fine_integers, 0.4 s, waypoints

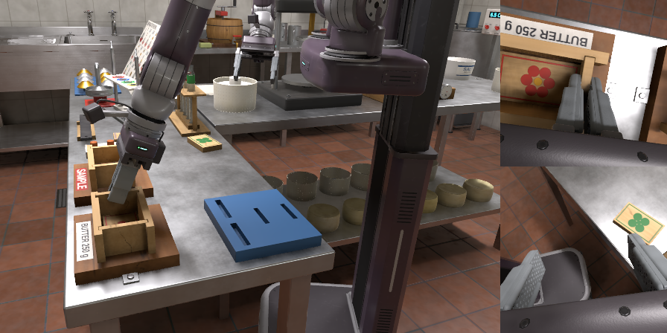R 278 -65 185, 7 68 -73, 100 -8 2, 94. L 493 483 72, 37 17 -91, 41 -91 0, 9. Base. Camera 231 1138 413, 4 -92 -39, -100 -6 3
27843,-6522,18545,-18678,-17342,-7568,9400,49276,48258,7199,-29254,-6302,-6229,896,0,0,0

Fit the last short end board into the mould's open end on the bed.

27811,-6542,18548,-18671,-17350,-7592,9400,49244,48176,6676,-29264,-6314,-6204,0,8,-3,0
